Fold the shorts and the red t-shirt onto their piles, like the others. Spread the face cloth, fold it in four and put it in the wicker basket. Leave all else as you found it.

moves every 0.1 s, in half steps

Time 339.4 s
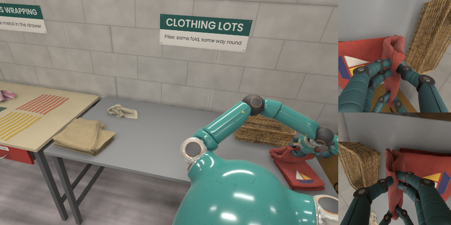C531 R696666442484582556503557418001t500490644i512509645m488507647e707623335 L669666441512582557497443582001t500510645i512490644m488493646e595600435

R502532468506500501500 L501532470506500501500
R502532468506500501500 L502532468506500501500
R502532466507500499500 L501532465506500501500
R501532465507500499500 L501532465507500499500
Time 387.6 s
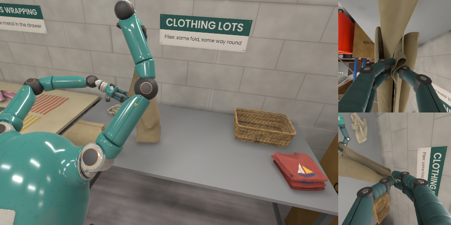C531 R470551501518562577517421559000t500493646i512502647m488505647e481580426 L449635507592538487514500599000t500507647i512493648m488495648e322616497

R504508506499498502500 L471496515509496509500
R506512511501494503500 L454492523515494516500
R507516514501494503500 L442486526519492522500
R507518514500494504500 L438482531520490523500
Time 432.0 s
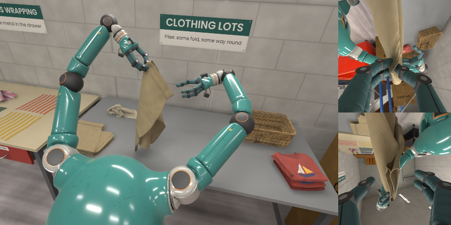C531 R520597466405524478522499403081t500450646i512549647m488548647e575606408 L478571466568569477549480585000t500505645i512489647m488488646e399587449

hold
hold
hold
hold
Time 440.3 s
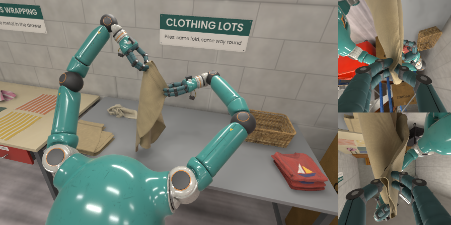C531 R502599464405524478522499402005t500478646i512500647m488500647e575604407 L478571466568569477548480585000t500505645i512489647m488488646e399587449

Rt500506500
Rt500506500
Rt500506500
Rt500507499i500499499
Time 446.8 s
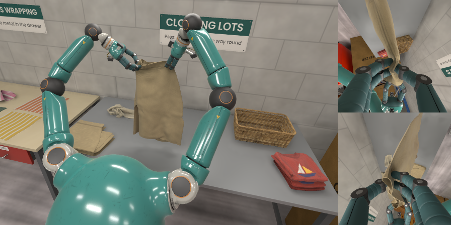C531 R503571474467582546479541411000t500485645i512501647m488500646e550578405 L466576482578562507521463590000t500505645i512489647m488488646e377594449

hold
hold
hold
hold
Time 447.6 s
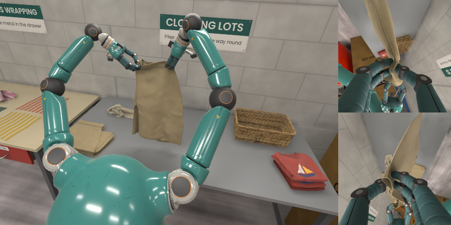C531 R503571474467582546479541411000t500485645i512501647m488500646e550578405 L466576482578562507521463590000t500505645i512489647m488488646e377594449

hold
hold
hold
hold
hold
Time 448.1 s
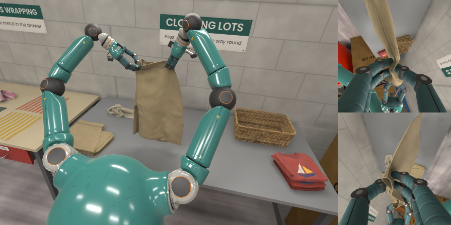C531 R503571474467582546479541411000t500485645i512501647m488500646e550578405 L466576482578562507521463590000t500505645i512489647m488488646e377594449

hold
hold
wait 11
B500502500
B501505500
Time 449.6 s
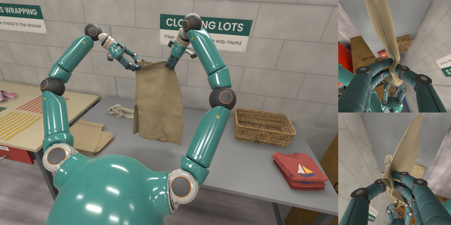C531 R503571474467582546479541411000t500485645i512501647m488500646e550578405 L466576482578562508521463590000t500505645i512489647m488488646e377594449

R498498499501500498500 B501508500
B502511500
B502513500
B503516500
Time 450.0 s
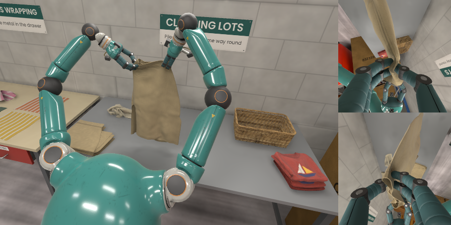C531 R499571475467582546480542412000t500485645i512501647m488500646e546578406 L462576484578562508521463590000t500505645i512489647m488488646e373594450

B503518500
B503520500
B504523500
B504525500
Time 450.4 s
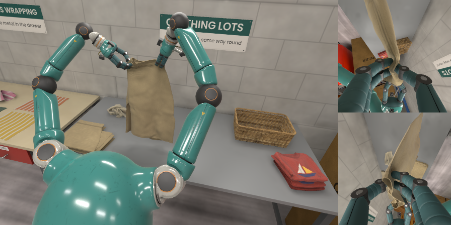C531 R491571478467582546480542412000t500485645i512501647m488500646e537578410 L454576487578562508521463590000t500505645i512489647m488488646e365594454

B504527500
B505529500
B505531499
B505532499
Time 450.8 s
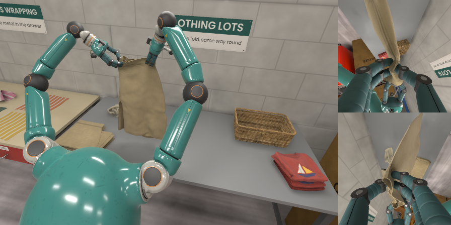C531 R479571483467582546479542412000t500485645i512501647m488500646e526578415 L442576492578562507521463590000t500505645i512489647m488488646e353594459

B506534500
B506535500
B506536500
B506537500
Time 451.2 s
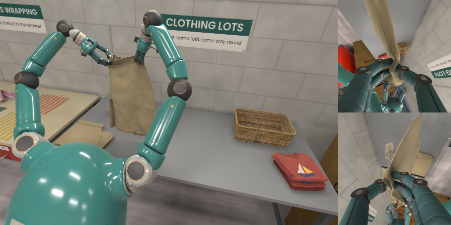C531 R464571489467582546479542412000t500485645i512501647m488500646e511578420 L427576498578562507521463590000t500505645i512489647m488488646e339594465

B506538500
B506539500
B506539500
B506539500
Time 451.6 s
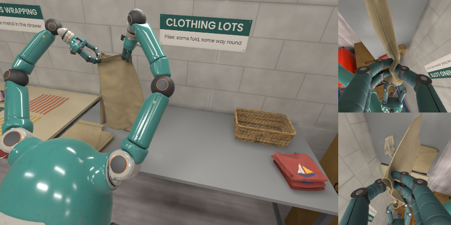C531 R448571496467582546479542412000t500485645i512501647m488500646e495578427 L411576505578562507521463590000t500505645i512489647m488488646e323594471

B507539499
B507539499
B506539500
B506539500
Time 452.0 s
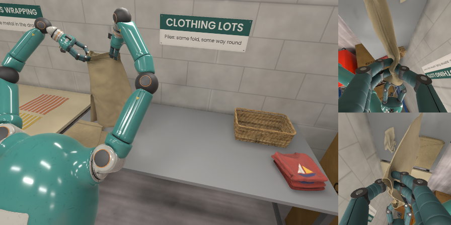C531 R432571503468582546479542412000t500485645i512501647m488500646e479578433 L395576511578562507521463590000t500505645i512489647m488488646e306594478

R501498498 L499498497 B506538500
B506537500
B506535500
B506534500
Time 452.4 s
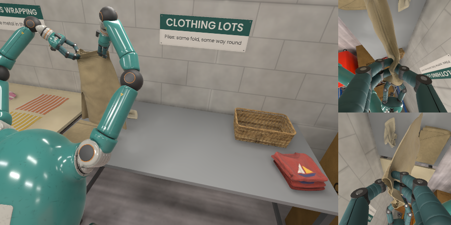C531 R417571509468582547479542412000t500485645i512501647m488500646e464578440 L380576517578562507521463590000t500505645i512489647m488488646e291594484

B505533500
B505532500
B505530500
B505528500
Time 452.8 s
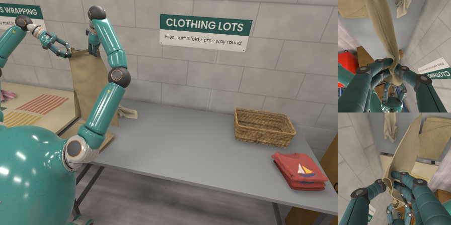C531 R403571514468582547479542412000t500485645i512501647m488500646e450578445 L366576523578562507521463590000t500505645i512489647m488488646e278594490

B504526499
B504523499
B503521500
B503519500
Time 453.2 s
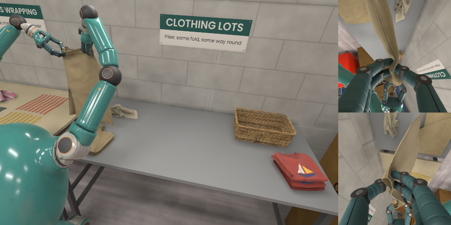C531 R394571518468582547479542412000t500485645i512501647m488500646e441578449 L357576527578562507521463590000t500505645i512489647m488488646e268594494

B503517500
B503514500
B502512500
B501509500
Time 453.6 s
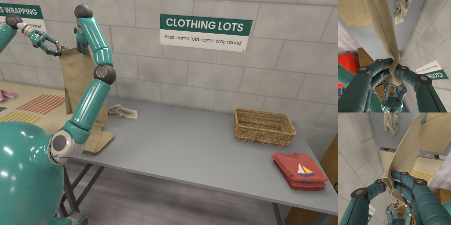C531 R388571521468582547479542412000t500485645i512501647m488500646e435578452 L351576530578562507521463590000t500505645i512489647m488488646e262594496

B501506500
B501503500
hold
hold
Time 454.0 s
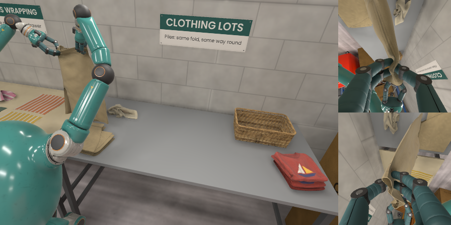C531 R386571522468582547479542412000t500485645i512501647m488500646e433578452 L349576530578562507521463590000t500505645i512489647m488488646e260594497

hold
hold
hold
hold
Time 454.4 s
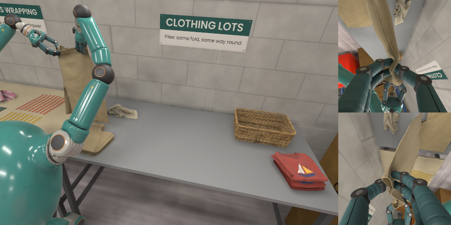C531 R386571521468582547479542412000t500485645i512501647m488500646e433578452 L349576530578562507521463590000t500505645i512489647m488488646e260594497

hold
R500500500
hold
hold
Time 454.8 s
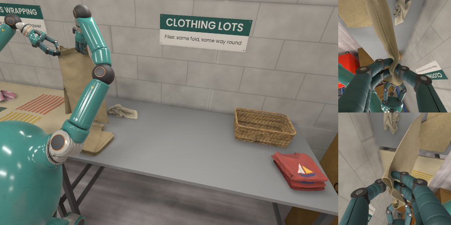C531 R386571522468582547479542412000t500485645i512501647m488500646e433578452 L349576530578562507521463590000t500505645i512489647m488488646e260594497

hold
hold
hold
hold
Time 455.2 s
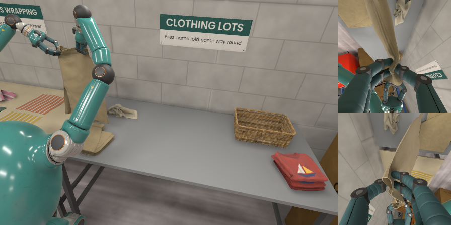C531 R386571522468582547479542412000t500485645i512501647m488500646e433578453 L349576530578562507521463590000t500505645i512489647m488488646e260594497

hold
hold
hold
hold
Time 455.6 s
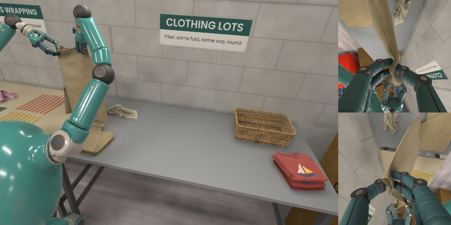C531 R386571522468582547479542412000t500485645i512501647m488500646e433578453 L349576530578562507521463590000t500505645i512489647m488488646e260594497

hold
hold
hold
hold
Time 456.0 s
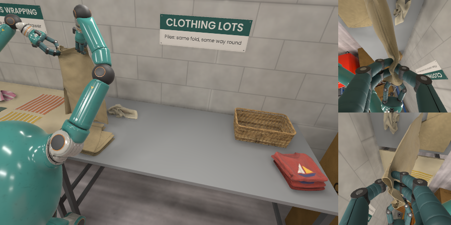C531 R386571522468582547479542412000t500485645i512501647m488500646e433578452 L349576530578562507521463590000t500505645i512489647m488488646e260594497

hold
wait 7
R502500505501500498500 L502502505501500498500
R503500512503502497500 L505504513502502496500
R506502520504502495500 L505508522503504493500
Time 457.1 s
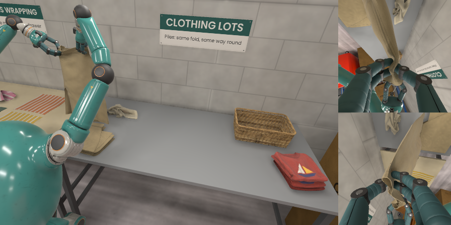C531 R387571523469582548479543412000t500485645i512501647m488500646e432578453 L350576532580560507521461590000t500505645i512489647m488488646e261594498

R508502526507502494500 L507512527504504491500
R506502529507502494500 L508514530504504491500
R506502529507502494500 L509512528505504489500
R507502527507502494500 L509512528505504489500
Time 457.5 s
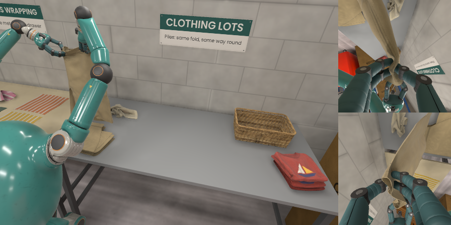C531 R388572530473581552480548415000t500485645i512501647m488500646e430578455 L352579538584553506521457588000t500505645i512489647m488489646e261598500

R507502527507504494500 L508512530502504490500
R508502526505504494500 L508510526502502490500
R506502520504502495500 L506510520503502493500
R504500515503500497500 L504508515502502495500
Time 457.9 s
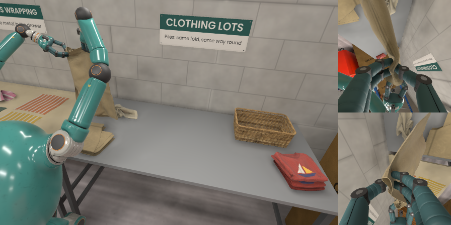C531 R390573535477580556480552417000t500485645i512501647m488500646e428579456 L354581544588548505520454586000t500505645i512489647m488489646e261602503

R504498511503500497500 L504504511502502496500
L502502505
R500498500
L500500500
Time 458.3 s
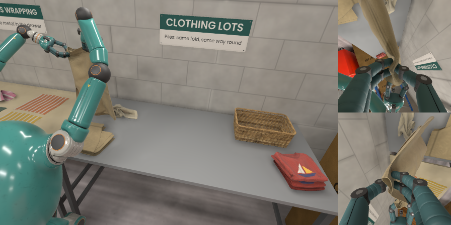C531 R390573536478580556481553417000t500485645i512501647m488500646e428579457 L354582545588547505520453586000t500505645i512489647m488489646e261603503

hold
hold
hold
hold
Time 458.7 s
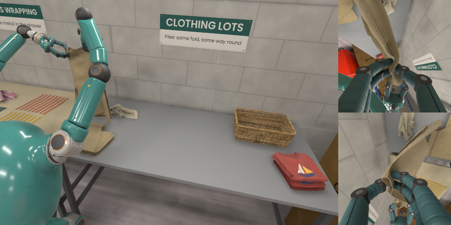C531 R390573536478580556481553418000t500485645i512501647m488500646e428579457 L354582545588547505520453586000t500505645i512489647m488489646e262603504

hold
hold
hold
hold
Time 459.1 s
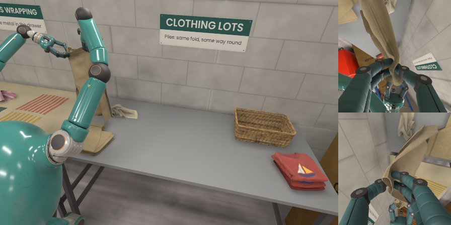C531 R390573536478580556481553418000t500485645i512501647m488500646e428579457 L354582545588547505520453586000t500505645i512489647m488489646e262603504

hold
hold
hold
hold
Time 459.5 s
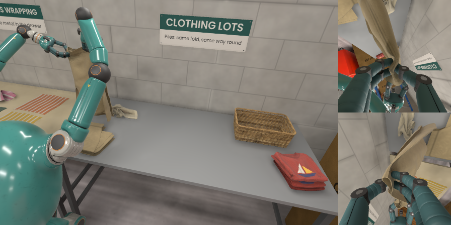C531 R390573536478580556481553418000t500485645i512501647m488500646e428579457 L354582545588547505520453586000t500505645i512489647m488489646e262603503

hold
hold
hold
hold
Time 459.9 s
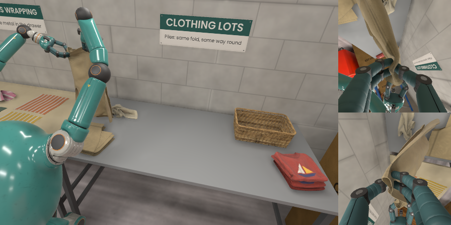C531 R390573536478580556481553418000t500485645i512501647m488500646e428579457 L354582545588547505520453586000t500505645i512489647m488489646e262603503

hold
hold
hold
hold
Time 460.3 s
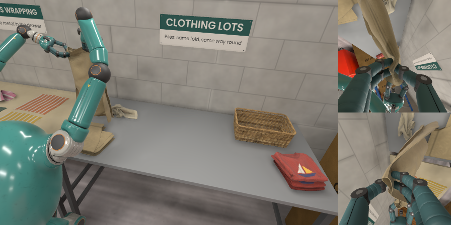C531 R390573536478580556481553418000t500485645i512501647m488500646e428579457 L354582545588547505520453586000t500505645i512489647m488489646e262603503

hold
hold
hold
hold
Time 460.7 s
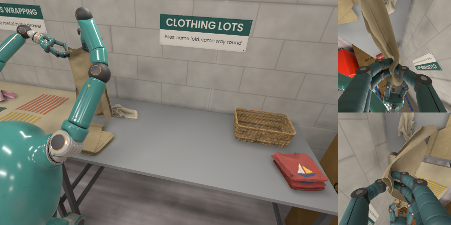C531 R390573536478580556481553418000t500485645i512501647m488500646e428579457 L354582545588547505520453586000t500505645i512489647m488489646e262603503

hold
hold
hold
hold
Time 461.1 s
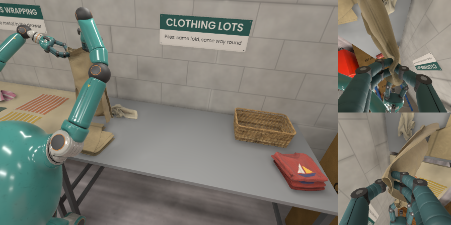C531 R390573536478580556481553418000t500485645i512501647m488500646e428579457 L354582545588547505520453586000t500505645i512489647m488489646e262603503

hold
hold
hold
hold
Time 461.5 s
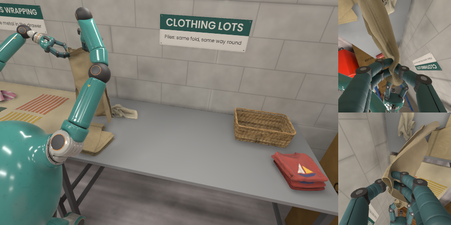C531 R390573536478580556481553418000t500485645i512501647m488500646e428579457 L354582545588547505520453586000t500505645i512489647m488489646e262603503

hold
hold
hold
hold
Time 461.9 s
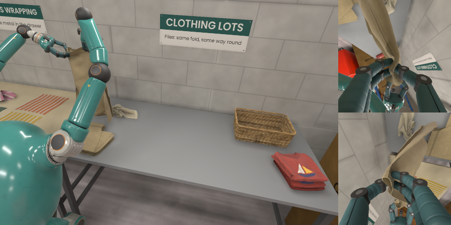C531 R390573536478580556481553418000t500485645i512501647m488500646e428579457 L354582545588547505520453586000t500505645i512489647m488489646e262603503

hold
hold
hold
hold
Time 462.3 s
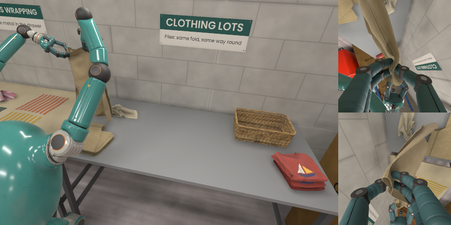C531 R390573536478580556481553418000t500485645i512501647m488500646e428579457 L354582545588547505520453586000t500505645i512489647m488489646e262603503

hold
hold
hold
hold
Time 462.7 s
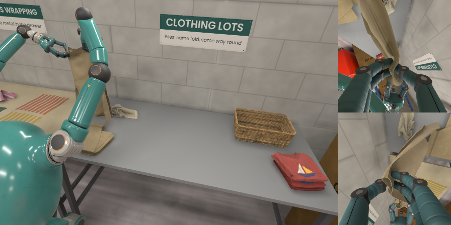C531 R390573536478580556481553418000t500485645i512501647m488500646e428579457 L354582545588547505520453586000t500505645i512489647m488489646e262603503

hold
hold
hold
hold
hold
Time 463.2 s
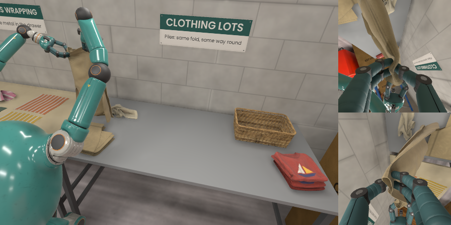C531 R390573536478580556481553418000t500485645i512501647m488500646e428579457 L354582545588547505520453586000t500505645i512489647m488489646e262603503

hold
hold
hold
hold
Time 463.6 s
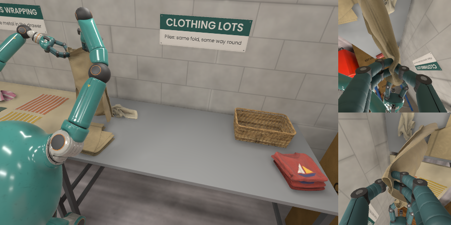C531 R390573536478580556481553418000t500485645i512501647m488500646e428579457 L354582545588547505520453586000t500505645i512489647m488489646e262603503

hold
hold
hold
hold
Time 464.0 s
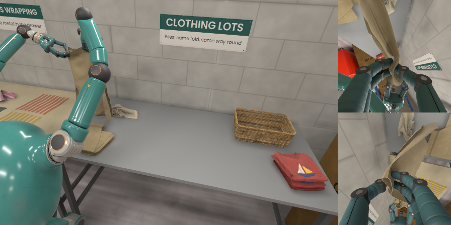C531 R390573536478580556481553418000t500485645i512501647m488500646e428579457 L354582545588547505520453586000t500505645i512489647m488489646e262603503

hold
hold
hold
hold
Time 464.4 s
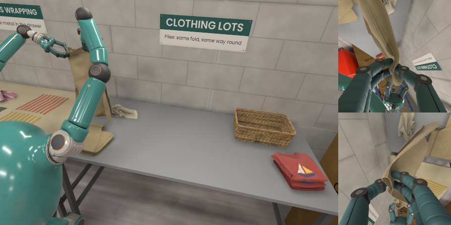C531 R390573536478580556481553418000t500485645i512501647m488500646e428579457 L354582545588547505520453586000t500505645i512489647m488489646e262603503

hold
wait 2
R508498497499502502500 L507496499500502500500
R517498492500502504500 L516490499500504500500
R527498490500502509500 L526486496500506500500
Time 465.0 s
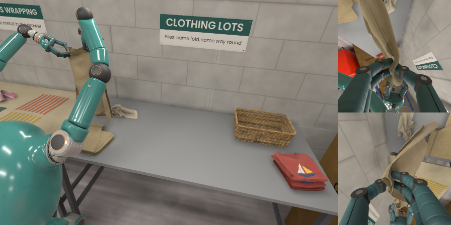C531 R392572536478579556479553418000t500485645i512501647m488500646e429579456 L356581545588547503522453586000t500505645i512489647m488489646e264602504

R533496486500502509500 L532482497497506501500
R535496485498502508500 L536480499497508501500
R535496485498504510500 L537482497497508501500
R535498485498504510500 L535482496497508501500
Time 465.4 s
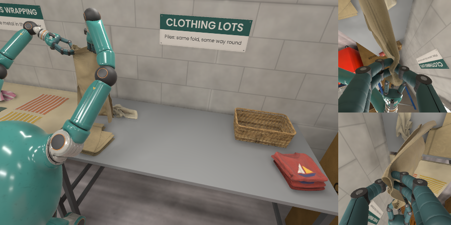C531 R399572533473578556474550418000t500485645i512501647m488500646e436581454 L363577544588548497527455585000t500505645i512489647m488488646e274599505

R533498486498502508500 L535480496497508501500
R530496487498502508500 L529482498497506501500
R525496489498502508500 L525486498498504499500
R519498493499502506500 L518490499498504499500
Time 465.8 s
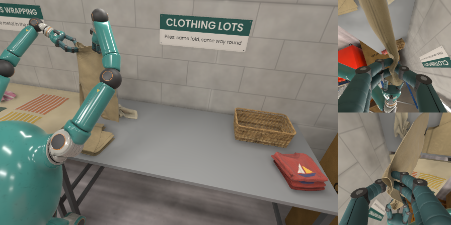C531 R406571530469577556469547418000t500485645i512501646m488500646e441582451 L370573544587548492531457585000t500505645i512489647m488488646e286595504

R513500495 L512492499
R506500496 L507494499
hold
R500498500
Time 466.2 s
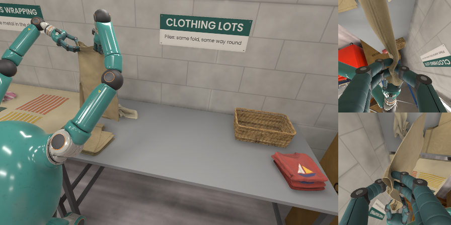C531 R407571530468577556468547418000t500485645i512501646m488500646e442583451 L372572543587548490532458585000t500505645i512489647m488488646e289594503

hold
L500500500
hold
hold
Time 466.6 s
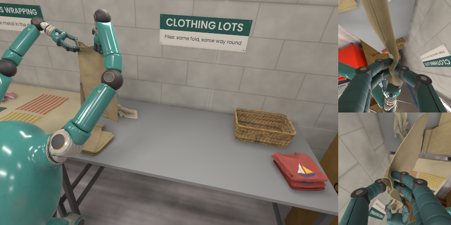C531 R407571530468577556468547418000t500485645i512501646m488500646e442583451 L372572543587548490532458585000t500505645i512489647m488488646e289594503

hold
hold
hold
hold
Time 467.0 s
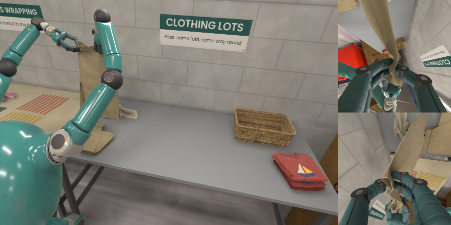C531 R407571530468577556468547418000t500485645i512501646m488500646e442583451 L372572543587548490532458585000t500505645i512489647m488488646e289594503

hold
hold
hold
hold
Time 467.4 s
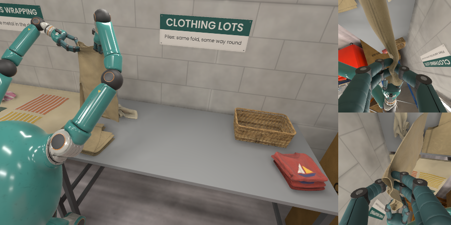C531 R407571530468577556468547418000t500485645i512501646m488500646e442583451 L372572543587548490532458585000t500505645i512489647m488488646e289594503

hold
hold
hold
hold
